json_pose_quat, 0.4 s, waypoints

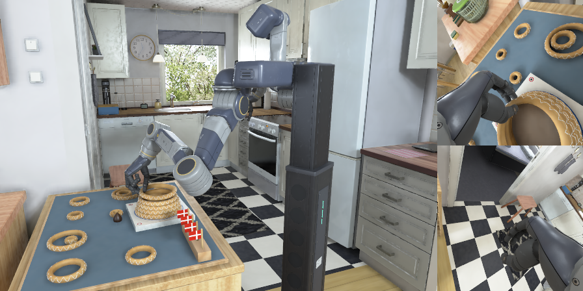R 458 -385 290, 1 0 -100, 98 20 1, 23, tips 15 28 124, 24 66 125, 6 65 125, -10 40 66, -22 39 60. L 372 390 116, -11 -11 -99, -70 -70 16, 8, tips 15 -34 124, 24 -56 125, 6 -57 125, -10 -43 56, -22 -42 51. Base. Camera -603 1059 547, 64 -73 -22, -75 -66 -1
{"right": {"position": [0.458, -0.385, 0.290], "rotation": [0.002, 0.631, 0.776, 0.002], "gripper": 0.023, "thumb": [0.015, 0.028, 0.124], "index": [0.024, 0.066, 0.125], "middle": [0.006, 0.065, 0.125], "ring": [-0.010, 0.040, 0.066], "little": [-0.022, 0.039, 0.060]}, "left": {"position": [0.372, 0.390, 0.116], "rotation": [0.074, 0.921, -0.381, -0.028], "gripper": 0.008, "thumb": [0.015, -0.034, 0.124], "index": [0.024, -0.056, 0.125], "middle": [0.006, -0.057, 0.125], "ring": [-0.010, -0.043, 0.056], "little": [-0.022, -0.042, 0.051]}, "base": [0.000, 0.000, 0.000]}

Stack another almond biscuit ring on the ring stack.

{"right": {"middle": [0.006, 0.066, 0.125], "ring": [-0.010, 0.040, 0.065], "little": [-0.021, 0.039, 0.060]}, "left": {"position": [0.372, 0.389, 0.109], "gripper": 0.000, "thumb": [0.018, -0.055, 0.116], "index": [0.021, -0.046, 0.121], "middle": [0.006, -0.050, 0.121], "ring": [-0.010, -0.042, 0.056], "little": [-0.021, -0.041, 0.051]}}
